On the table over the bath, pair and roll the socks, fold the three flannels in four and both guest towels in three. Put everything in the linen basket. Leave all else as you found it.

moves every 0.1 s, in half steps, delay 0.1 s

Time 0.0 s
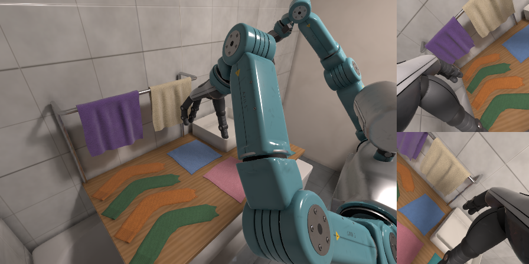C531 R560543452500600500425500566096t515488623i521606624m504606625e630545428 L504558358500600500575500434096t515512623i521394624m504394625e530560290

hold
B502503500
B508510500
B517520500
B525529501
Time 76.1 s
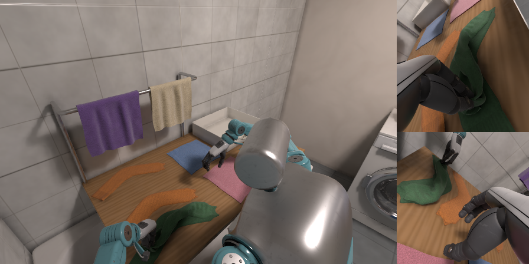C531 R516656432485599492413483453055t515512624i521582625m504582625e606641469 L453678350500600500465500406000t513462625i521452625m504451625e457628259

L495510491501510499500
L497506494500504500500
hold
hold
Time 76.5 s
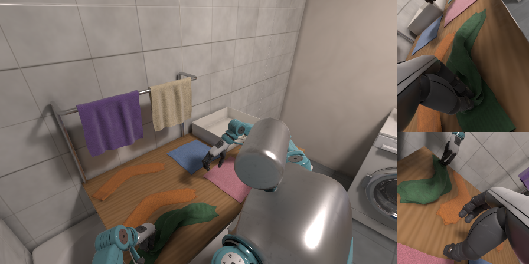C531 R516656432485599492413483453055t515512624i521582625m504582625e606641469 L453679349500600500461500408000t513462625i521452625m504451625e457629258

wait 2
L500500497t503491498i499503499m500499500
L499500496t502505500i500489502m499486502
L497500494t502520500i500473502m500476501
L497500494t502525499i500470500m500473500
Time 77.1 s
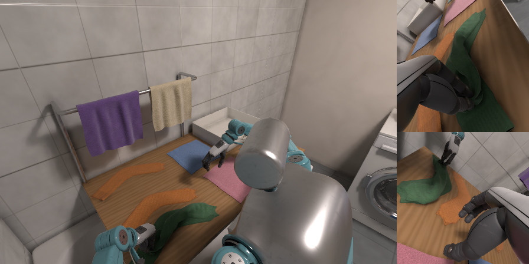C531 R516656432485599492413483453055t515512624i521582625m504582625e606641469 L452679348500600500461500408014t515468625i521441628m504437626e457629258

L497500494t501520499i500478498m500481499
L496500493t500510499i500488498m500490499
L496502493
L497502494
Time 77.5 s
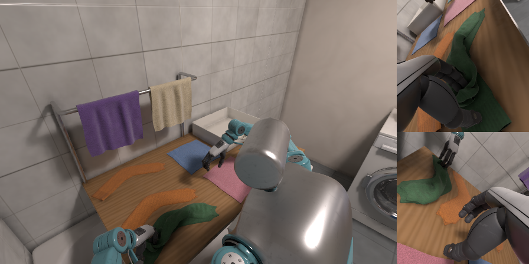C531 R516656432485599492413483453055t515512624i521582625m504582625e606641469 L452679346500600500461500408054t515488624i521418626m504419625e458629257

L497500494
L496500493
L496500493
L497500494
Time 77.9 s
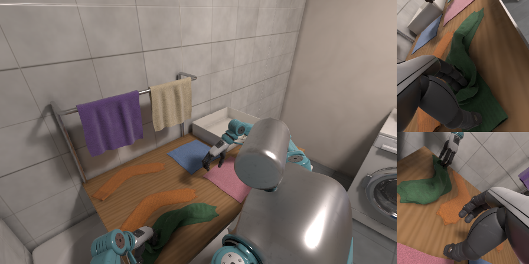C531 R516656432485599492413483453055t515512624i521582625m504582625e606641469 L451680345500600500461500408055t515488624i521418625m504418625e459629256

L497500494
L497502494
L497502494
L497500494
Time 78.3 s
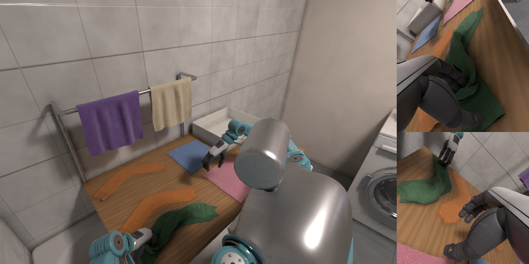C531 R516656432485599492413483453055t515512624i521582625m504582625e606641469 L451680344500600500461500408055t515488624i521418625m504418625e460629255

L497500494
L497500494
L499500496
hold
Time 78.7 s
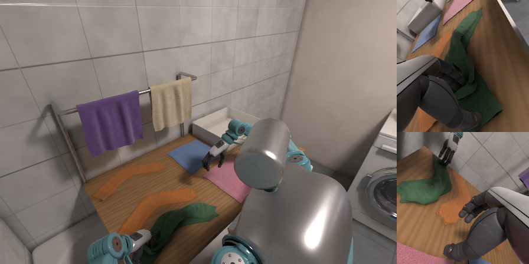C531 R516656432485599492413483453055t515512624i521582625m504582625e606641469 L450680343500600500461500408055t515488624i521418625m504418625e460629254

hold
hold
L500490500
L499478499
L497466497
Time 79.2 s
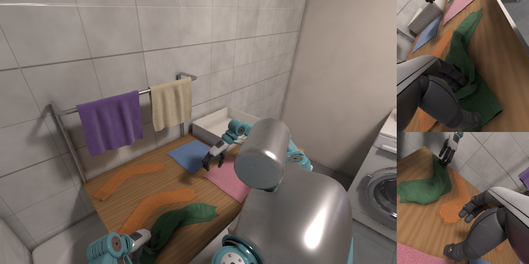C531 R516656432485599492413483453055t515512624i521582625m504582625e606641469 L450677343500600500461500408055t515488624i521418625m504418625e460629254

L495458494
L492454491
L488454489500498500500
L482456489500496500500
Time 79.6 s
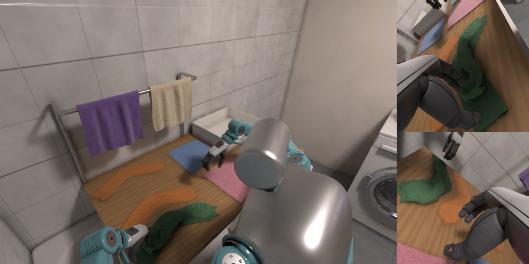C531 R516656432485599492413483453055t515512624i521582625m504582625e606641469 L448668341500600501461500408055t515488624i521418625m504418625e461628254

L478460490500496500500
L482472492
L486484494499498499500
L493492495
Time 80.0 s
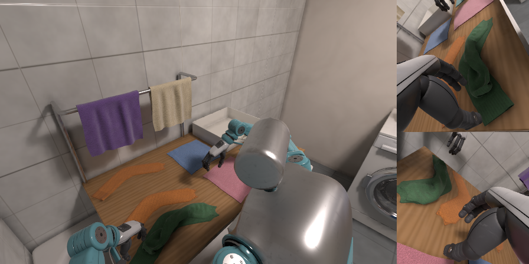C531 R516656432485599492413483453055t515512624i521582625m504582625e606641469 L444662339500600500463500407055t515488624i521418625m504418625e461627254

hold
hold
hold
R490498504501506499500t500506500i500494500m500495500 L492496512500492500500t500493500i500505500m500505500
R480496505502514496500t500512500i500489500m500489500 L483492523500484500500t500487500i500511500m500511500
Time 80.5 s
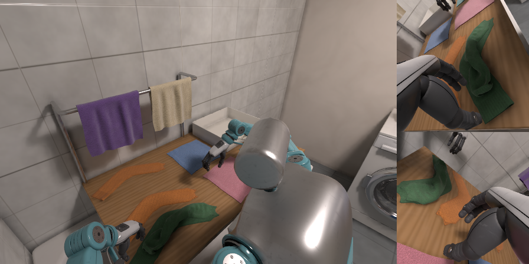C531 R516656432485599492413483453055t515512624i521582625m504582625e605641470 L444661339500600500464500407055t515488624i521418625m504418625e460627254

R470494508502520496500t500511500i500489500m500489500 L471490534500476500500t500489500i500512500m500511500
R463494509502526493500t500503499i500498500m500499500 L467488541501470501500t500496500i500502500m500501500
R456494510502528493500t500499500i500500501m500499500 L465486548501468501500t500501500i500502500m500501500
R453494510503530492500t500499500 L462484550500466500500t500501500i500502500
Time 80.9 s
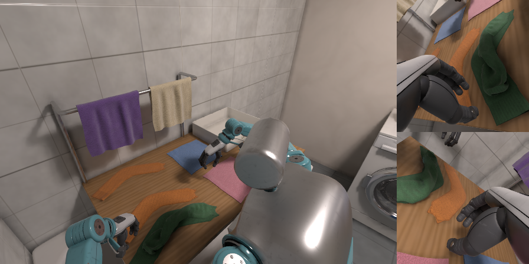C531 R509655434489599495406488468036t515522624i521572625m504573625e596639470 L438659347500600500482500402035t515477624i521427626m504427625e456626260

R451494511503532492500t500504500i500496500m500497500 L462486550500464500500t500496499i500505499m500503499
R451496511502532493500t500502500 L463488552501464501500t500498500i500502500m500502500
R451496511502530493500t500502500 L463490552500464503500t500498500i500502500m500501500
R450496513503530492500t500505499i500495499m500498500 L463490552500464503500t500495499i500504499m500501500
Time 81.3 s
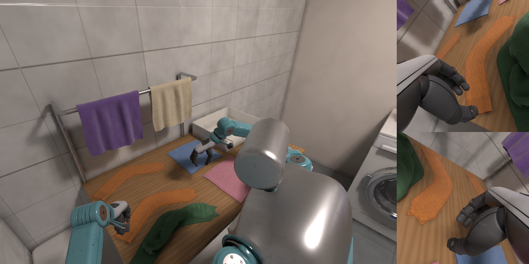C531 R499654437494600498401494490032t515523624i521569625m504571625e584636470 L430656358500600500509500400031t515476624i521431625m504429625e450624269

R447498513503532492500t500501500i500499500m499500500 L463494552501466501500t500499500i500501500e481482541
R446498511502532493500t500504500i500498500m500499500 L463498552501466501500t500501500i500498500m500501500
R447500513500530497500t500499500i500503500 L463498552500464500500
R447500513500530500500 L463500552500464500500
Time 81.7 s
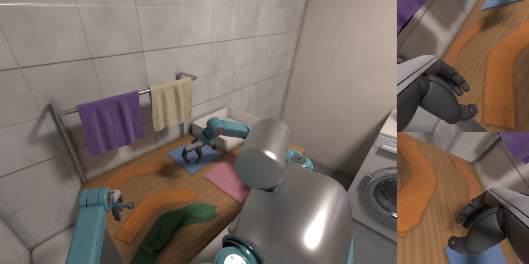C531 R488653439500600500401500513027t515526624i521567625m504569625e571633467 L422655369500600500534500406028t515475624i521432625m504430625e446620279

R445500514501530501500t500498500 L466500552501464501500
R444500512501532501500 L466500552501464501500
R443502511501532501500e450482475 L464500553501464501500
R441504512501530501500 L464502553500464500500
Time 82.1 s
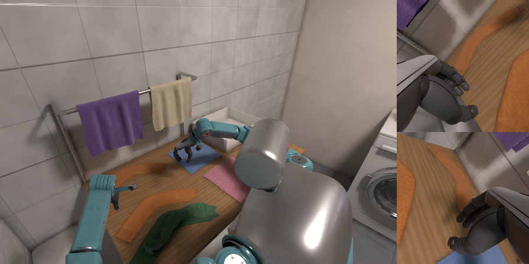C531 R476653442500600500407500536029t515525624i521570625m504569625e560631462 L414655380500600500558500419030t515475624i521431625m504431625e443618292

R440502514501530501500 L466502555499466501500
R441502512500530500500 L467502553500466503500
R446502511500528500500 L469500549501468501500e502486562
R451502509501524501500 L475500541501472501500
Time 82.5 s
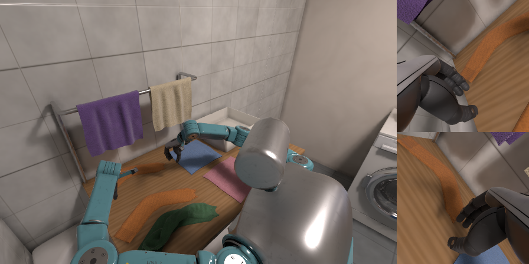C531 R463654445501600500417501556029t515525624i521570625m504569625e548628454 L407655392500600500577500436030t515476624i521431625m504431625e443615307

R463504506501518501500 L481498533501480501500
R476502506501512501500 L487500522500486500500
R487500504501506501500 L494500511500492500500
hold
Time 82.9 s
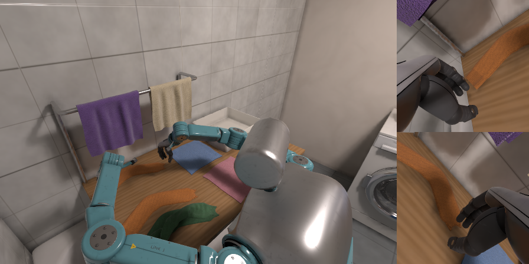C531 R456655447500600500425500566029t515525624i521570625m504569625e543627449 L404655398500600500585500448030t515476624i521431625m504431625e443614315

L500500500
hold
R500502500 L500502500
R499514501e492532500 L499514501e491540505
R497532503499500499500e482572498 L497534503e482586510
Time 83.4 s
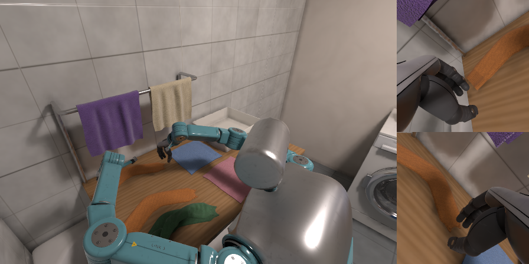C531 R456655447500600501425499566029t515525624i521570625m504569625e542629449 L403655399500600500585500448030t515476624i521431625m504431625e443617315

R494552503e476596497 L496554501499500499500e479610513
R496556501e477598499 L496554501e482612513
R501550499e479596497 L500548500e485608516
R501540499e478588493 L501540499e488600519
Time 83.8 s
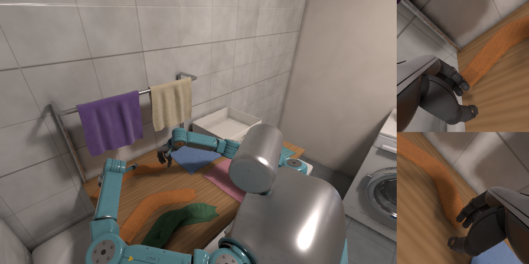C531 R455666447500600500425501566029t515525624i521570625m504569625e538650449 L403666399500600500585500448030t515476624i521431625m504431625e439641318

R501526499e475574493 L501526499e489586521
R503506497501500501500e478548487 L503506497e496560522
Re489522488 L503496497499500501500e502528514
hold
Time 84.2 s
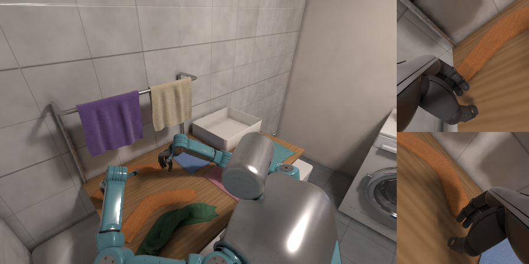C531 R456670447499600500425500566029t515525624i521570625m504569625e534661447 L403670399500600500585500448030t515476624i521431625m504431625e438654322

hold
L499506501500500500500
L499504501
R497500503501504499500 L494500505501498501500
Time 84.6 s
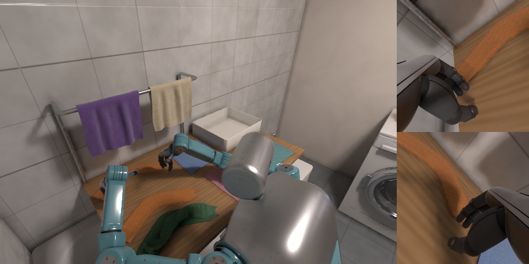C531 R456670447500600500425499566029t515525624i521570625m504569625e534661447 L403670398499600500585500448030t515476624i521431625m504431625e438654322

R490500509503508500500e497486503 L487502512
R484504512503512503500e497482503 L479504519501496501500
R481506517503514503500e494482500 L475506523501494504500
R479508519503516503500e492480497 L472506525503492506500
